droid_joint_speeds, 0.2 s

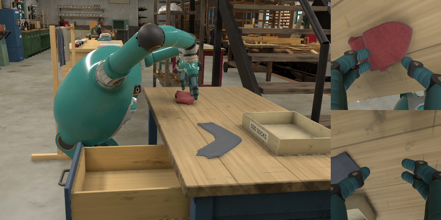R joints 153 78 -100 124 -70 77 157, 448 -155 929, 16 4 -99, -11 99 3, 51, tips 0 -35 145, 12 33 146, -12 33 146. L joints 127 63 -65 126 -70 105 -9, 387 132 918, 3 16 -99, -20 -97 -16, 50, tips 0 34 146, 12 -33 147, -12 -33 147. Torso joints 321. Base. Camera 484 -1645 1240, -11 96 -25, 99 12 2

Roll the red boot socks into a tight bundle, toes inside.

[0.01, -0.01, 0.00, 0.00, 0.00, 0.00, 0.01, 0.60, 0.000, 0.000, 0.000, 0.000, 0.000, 0.000, 0.000, 0.000, 0.000, 0.27, -0.29, -0.44, -0.09, -0.09, -0.01, 0.13, 0.61, 0.000, 0.000, 0.000, 0.000, 0.000, 0.000, 0.000, 0.000, 0.000, -0.001, 0.000, 0.000, 0.00]
